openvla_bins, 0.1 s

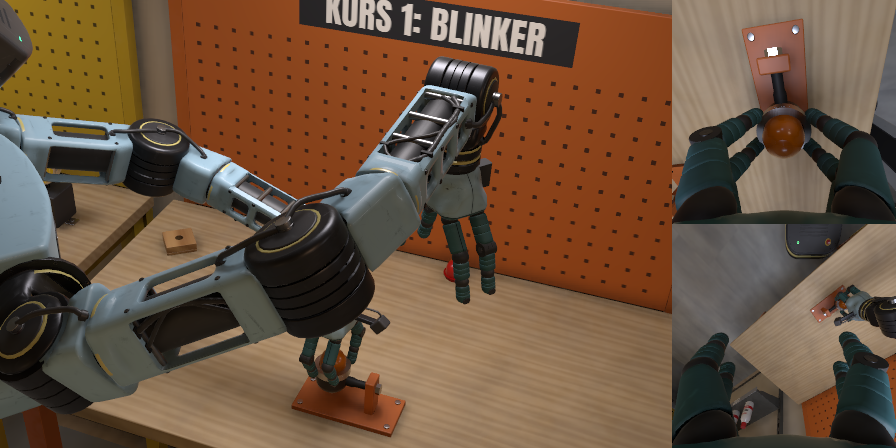R 129 42 1111, -2 84 55, -50 -48 72, 112, tips 19 -66 131, 19 66 131, -19 66 131, -19 -66 131. L -5 222 1462, -2 84 55, -49 47 -74, 42, tips 19 29 130, 19 -29 131, -19 -29 131, -19 29 131. Base. Camera 1067, 2 -84 -55

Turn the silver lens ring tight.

128 128 128 128 128 128 255 128 128 128 128 128 128 128 128 128 128 128 128 128 128 128 127 160 149 62 128 128 128 128 128 128 128 128 128 128 128 128 128 128 128
